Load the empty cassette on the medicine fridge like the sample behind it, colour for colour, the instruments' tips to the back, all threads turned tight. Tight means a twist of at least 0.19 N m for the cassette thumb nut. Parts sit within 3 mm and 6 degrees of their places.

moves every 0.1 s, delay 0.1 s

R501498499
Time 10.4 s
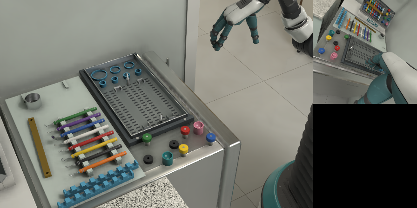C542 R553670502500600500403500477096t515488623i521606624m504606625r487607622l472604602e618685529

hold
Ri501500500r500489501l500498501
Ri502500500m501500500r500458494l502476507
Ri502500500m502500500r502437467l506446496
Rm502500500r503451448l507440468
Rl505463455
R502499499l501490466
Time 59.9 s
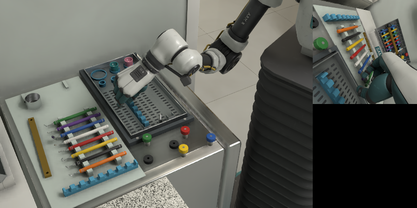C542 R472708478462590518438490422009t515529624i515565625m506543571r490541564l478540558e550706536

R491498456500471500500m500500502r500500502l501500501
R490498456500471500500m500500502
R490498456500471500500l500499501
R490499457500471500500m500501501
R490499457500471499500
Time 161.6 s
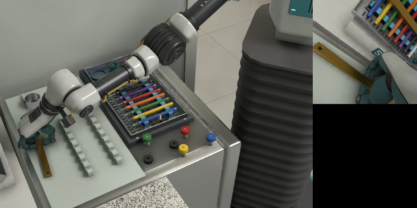C542 R411727456496599509408500460007t517530606i518560607m506543574r490540565l478539559e503672505

Rt502516493i503485492m500500497r500500497l501501497
Rt502518492i503483491m500500497r500500497l501501497
Rm500500497r500500497
Rt502517491i504482490m500500497r500500497l500500498
R502500501i502482489m500500497r500500497l500500498
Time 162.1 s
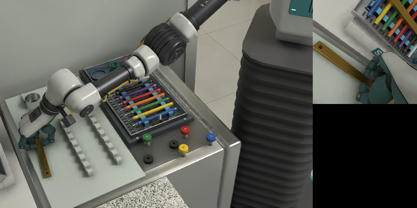C542 R412726456496599509408500460005t518531607i519560608m506543569r490540560l479540555e503672505

hold
R502498502t502517490m500500497r500501498l500501498
R502491501
R502481501m500500497r500501498l500501498
R503470502
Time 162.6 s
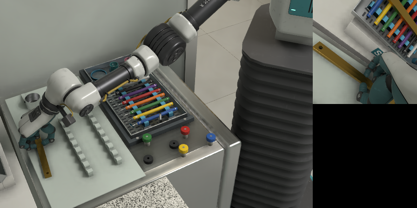C542 R412724456496599510408500460005t518532607i519560608m506543564r490541557l478541552e503672506

R507467503
R516472504501498500500m500502499r499502499
R527480505501497500500
R537488507501495500500
R545494508501494500500
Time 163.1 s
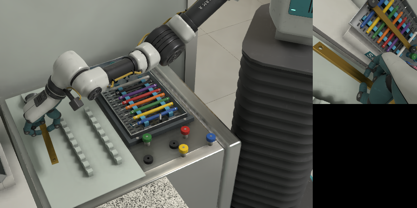C542 R422712458495599510410500456006t518532607i519560608m506545563r490543556l478541551e504681517

R552497509501494500500
R559498510501493500500
R564498511501492500500
R566498511501491500500
R565498511501492500500
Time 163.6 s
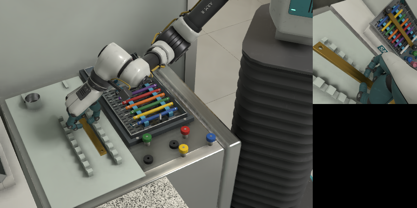C542 R452712464492599511417499445006t518532607i519560608m506545563r490543556l478541551e511694538

R566498511501492500500
R565498511501492500500
R564498510501492500500
R560498510502492500500
R553498508502493500500
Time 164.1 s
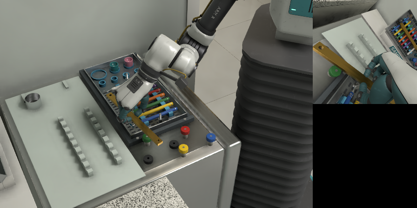C542 R484711470489599511425499433006t518532607i519560608m506545563r490543556l478541551e531707544

R543498506501495500500
R530499504501497500500
R518499503501498500500
R509499501
hold
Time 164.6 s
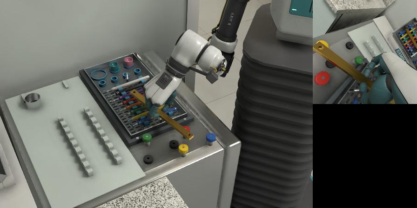C542 R498711473488598512429500429006t518532607i519560608m506545563r490543556l478541551e548712540

hold
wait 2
R501499499
R501499498
R501499498
hold
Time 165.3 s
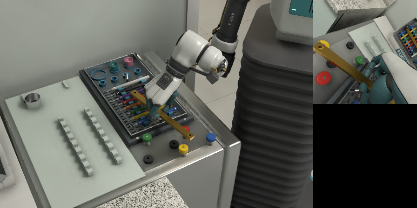C542 R498711472488599512429500429006t518532607i519560608m506545563r490543556l478541551e549712539

hold
hold
B500500493
B501499478
B501499460
B501498447
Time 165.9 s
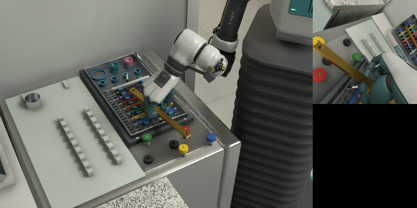C542 R494711479489598513425500434006t518532607i519560608m506545563r490543556l478541551e549712543

B501498441
B502498444
B501498455
B501499472
hold
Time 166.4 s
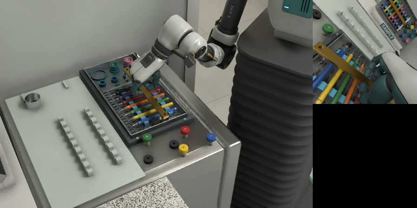C542 R486711500491599515415500448006t518532607i519560608m506545563r490543556l478541551e551712553

hold
hold
hold
hold
R500498503
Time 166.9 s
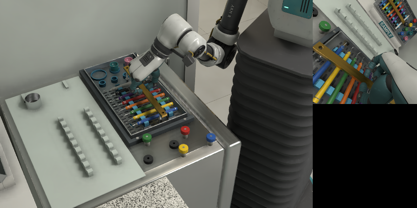C542 R486711500491599515415500448006t518532607i519560608m506545563r490543556l478541551e551712553

R499498505500501500500
R499498506
R499498505499501500500
hold
hold
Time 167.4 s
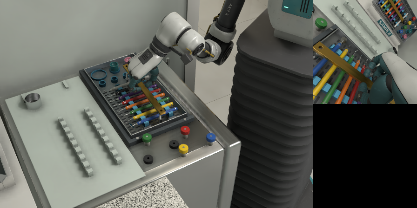C542 R485711502491599514414500449006t518532607i519560608m506545563r490543556l478541551e548711558

hold
R501500499
R501502499
R501504499500501500500
R501504500
R500503499
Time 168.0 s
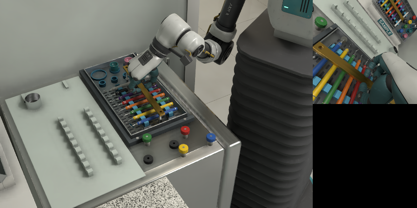C542 R485713502492599514413500450006t518532607i519560608m506545563r490543556l478541551e549712559

R499500498500501500500
R498498498
R498498498500501501500
R500500499
R502501499500500500500
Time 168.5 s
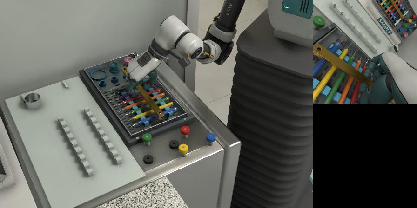C542 R483714502491599514413499451006t518532607i519560608m506545563r490543556l478541551e549712558

R502502500500499499500
R502501500499498499500
R502500500
hold
hold
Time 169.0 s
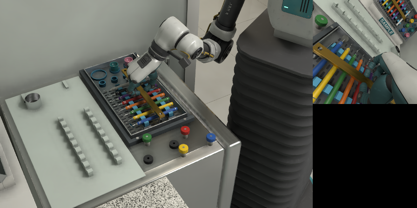C542 R484715502492599513414500450006t518532607i519560608m506545563r490543556l478541551e549711560

R501499500499500500500
R501501500498500499500t501516491i503482487
R501501500497500498500
R501500500497501498500
R502499501
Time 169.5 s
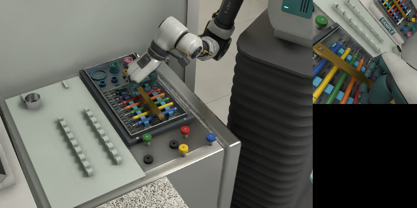C542 R484716502494599509413500450006t517532607i518560608m506545563r490543556l478541551e547710564

R503500501500502500500
R503500501500503500500
R503499500
R502500500499501500500
R500500500498500499500
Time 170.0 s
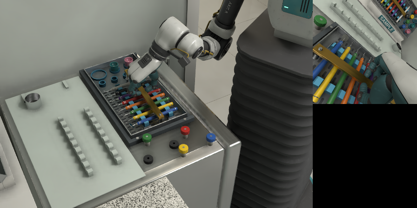C542 R485717502495600509412500453006t517532607i518560608m506545563r490543556l478541551e548711564

R499500499498499499500
R499500499
R500500499499499500500
hold
hold
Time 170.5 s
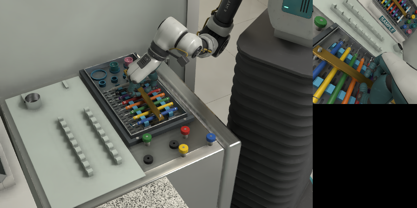C542 R484717502496600506413499451006t517532607i518560608m506545563r490543556l478541551e546710568

hold
R500496499500499500500
R500495499499498499500
R500495498
hold
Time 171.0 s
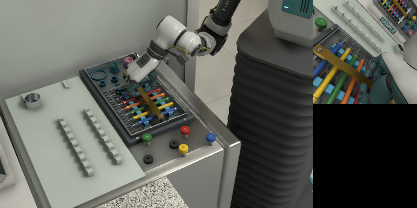C542 R484716502497600505414500449006t518532607i518560608m506545563r490543556l478541551e544709569

hold
hold
hold
R501499499499500499500
hold
R502499500499501500500
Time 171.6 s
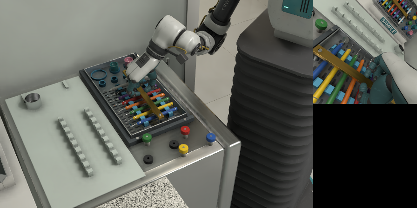C542 R484716502498600504414500449006t518532607i518560608m506545563r490543556l478541551e543708570

R503499501500502501500
R503499501500503500500
R502500500499501499500
R501501499498499499500
hold
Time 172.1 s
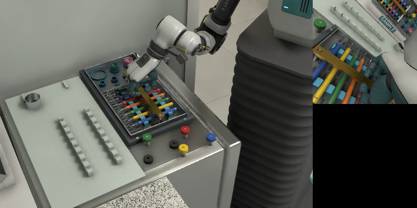C542 R485717502498600503413500451006t517532607i518560608m506545563r490543556l478541551e544708572

R500499499499499500500
hold
hold
hold
R501502499
R501505499
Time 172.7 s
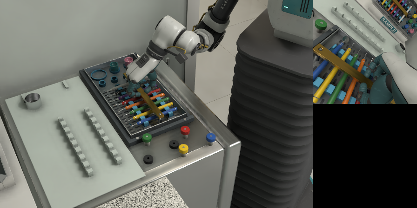C542 R484717502498600502413500450006t518532607i518560608m506545563r490543556l478541551e543708573

R501506500
R501505500501500500500
hold
hold
hold
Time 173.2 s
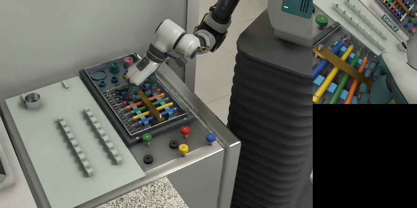C542 R484720502499600503413500450006t518532607i518560608m506545563r490543556l478541551e545708573

R501499499t500509495i502490494
Rt499500500i500499500
Rt500498500i500502500
Rt500495501i500504500
Rt500493500i499507499m500499503r500499502l500499501
Rt500496499m500499506r501497503l501497503
Rt500500499m500500506r500498506l501498505
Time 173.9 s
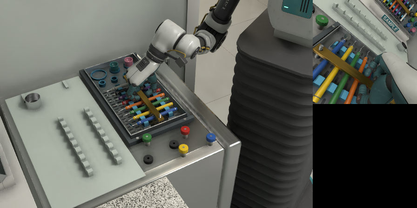C542 R484720502499600503413500450015t517525607i517566608m506545564r490542557l478541552e545708573

Ri500501500m500500506r500499504
Ri500499500m500499505l500500502
R501498499i500499500m500499504r500500502l500500502
R501494499r500500502
R500487499r500500502
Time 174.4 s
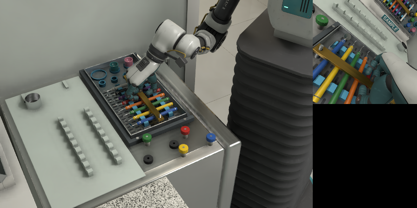C542 R484720502499600503413500450014t517527607i517567608m506543573r490540563l478539557e544708572

R500480499m500500501r500500502l501500502
R501475499r500500502
R501475499r500500502
R501479499l500500501
R501486499
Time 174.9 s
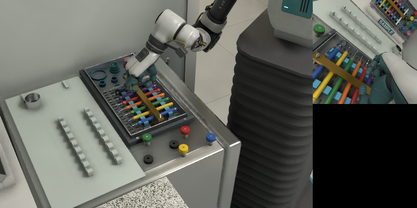C542 R484710502498600503413500450013t517527607i517567608m506543574r490540566l479539559e537706570

hold
hold
hold
Rt500499501i500501502m500500501
Rt501494509i499509511m499501512
Rt500480517i501522517m498513534
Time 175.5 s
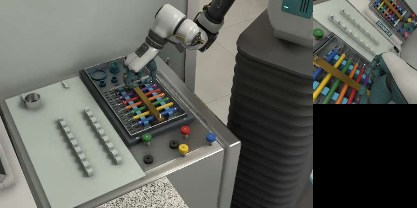C542 R484708502498600503413500450017t518525610i517570612m506543578r490540566l479539560e536706570

Rt499469515i503532513m499544547
Rt500469506i506526504m501557535
Rt498481500i506513499m502546515
Ri504504499m502524501
hold
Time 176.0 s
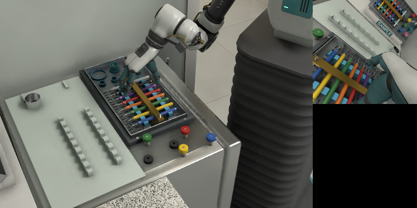C542 R484708502499600503413500450096t516488623i523603625m506603626r490540566l479539560e536706570

Rt499499500
R497498499500501501500t499511501i500488501m500488500
R490498499500502501500t499513501i500488501
R479498499500504500500t500514501i500488500m500488500
R468499499500506500500i500490500m500488500
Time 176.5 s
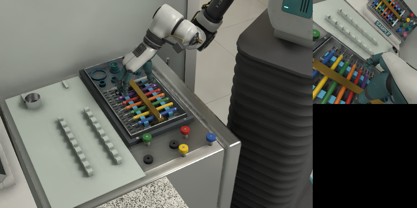C542 R479708502498600503412500453077t515500626i524592626m507593625r490540566l479539560e532704572

R458499499499507500500i500490500m500489500
R450499499499509500500t500503498i500496500m500495500
R444498499499511500500t500507500i500497500m500497500
R441498499499511500500t500507500i500496499m500495499r500500499l500500499
R440498499499511501500t500503500i500498500m500499500r500500501l501500500
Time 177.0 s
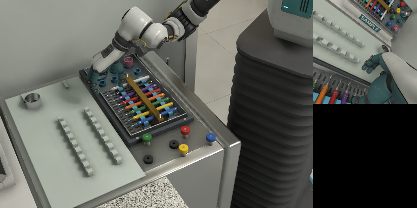C542 R452708501500600502405500468057t515510625i523582625m506582625r490540566l478539560e515694569

R440498499499511501500t500509499i500496499m500496499r500500499l500500499
R439498499500511501500t500501500i500501500m500502500r500500501l500500501
R440498499500511501500
R443498499499511501500
R448498499499510501500t500498500l501500500
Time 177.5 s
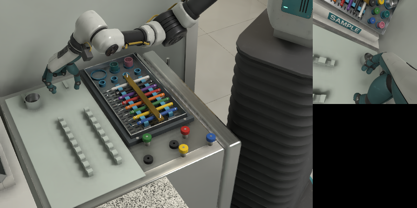C542 R419708501501600500401501488055t515512625i524582625m507582625r490540567l478539560e505686549

R453499499500509501500
R459498499500508501500
R468499498500506501500
R479501499
R490503499501502501500
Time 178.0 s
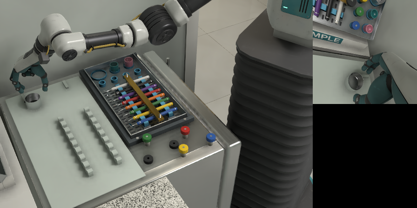C542 R399708500501600500400501501056t515511625i524582625m507583625r490540567l479539560e498671531

hold
R501499499500500501500
hold
hold
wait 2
R503497501
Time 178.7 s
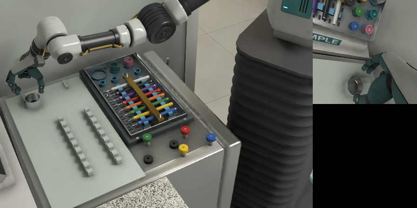C542 R398709500500600500400500502056t515511624i524582625m507583625r490540567l479539560e497669529

R503497502
hold
hold
hold
R503502499
R504508498500500501500
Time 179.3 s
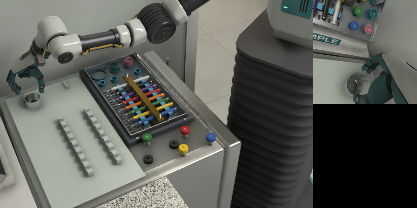C542 R398709500500600500400500502056t515511624i524582625m507583625r490540567l479539560e498670530

R504513499
R503514499t500505500i500495500m500495500
R503511500
R502508500t500505500i500495500
R502503500t500504500i500495500m500496500
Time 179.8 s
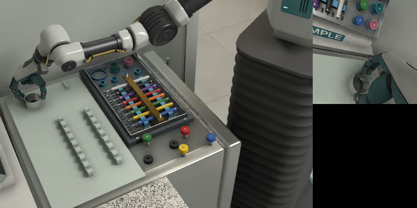C542 R399717500500600500400500502048t515515625i523578625m506578625r490540567l479539560e499672530

Rt500504500i500495500m500496500
R502498500t500499500i500501500m500496500
Rt500501500i500499500m499500500
Rt500508499i500497500m500498500r500500498l500500499
Rt501516497i499493499m500495499r500500497l500500497
R502497501t501519496i499492498m500492498r500500497l501500497
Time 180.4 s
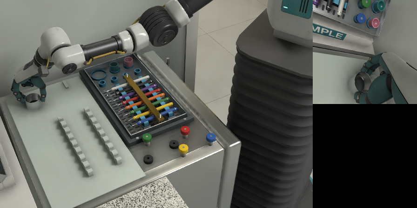C542 R399718500500600500400500502043t515517625i524575626m506575625r490540566l479539559e499672529

R502490501t501517497i499491498r500500497
R502482501t501517497i499490499m500491498r500500497l501501497
R503474500i499490499r500500497
R505472500r500500497l500500498
R510472499r500500497l500500498
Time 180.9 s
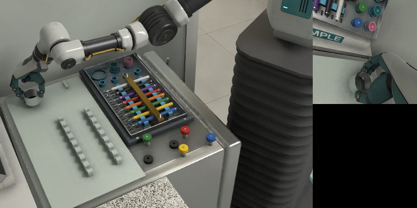C542 R399710499499600500400499501041t515518624i524574626m506575625r490540561l479540555e498671531

R518477499
R527485497500499500500
R532493496r500501498l500501498
R528497496
R519498498500499499500
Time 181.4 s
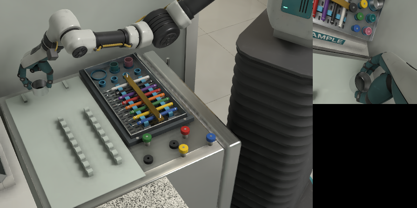C542 R410703498499600500400499501041t515518624i524574626m506575625r490541558l479540552e502680538

R510499499r499501499l500501499
hold
hold
Rr500502499
hold
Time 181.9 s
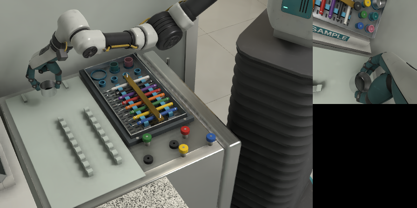C542 R414703498500600500400500500041t515518624i524574626m506575625r490542556l478541551e503682539

hold
B499503496
B496513486
B492526472
B488538459
B486546449
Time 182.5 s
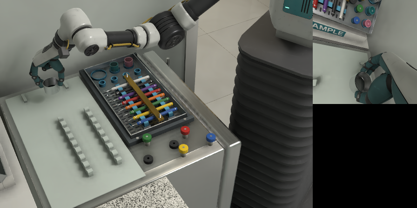C542 R418704507501600500400501506041t515518624i524574626m506575625r490543556l478541551e514682543

B485550446
R500499500 B485550446
B487545451
B490535461
B493523474
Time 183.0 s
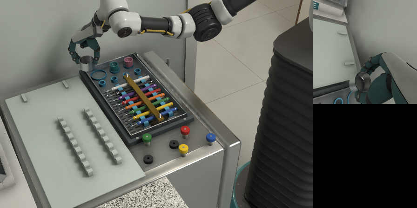C542 R443702533499600500403500524041t515518624i524574626m506575625r490543556l478541551e541681551

R498501501500500500500 B497509489
hold
hold
hold
hold
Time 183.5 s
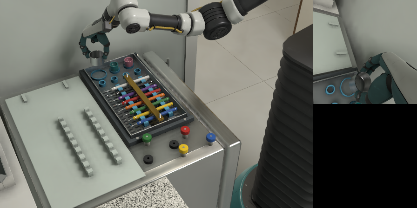C542 R446704538500600500404500527041t515518624i524574626m506575625r490543556l478541551e543682552

hold
hold
hold
hold
hold
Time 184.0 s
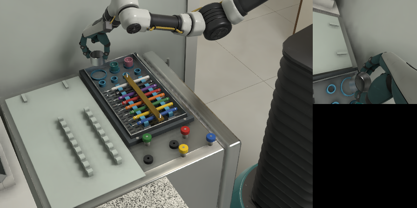C542 R447703537500600500404500527041t515518624i524574626m506575625r490543556l478541551e544682552

hold
R502504500
R502511500
R501518500
R500520500t502517497i499490498m500491497
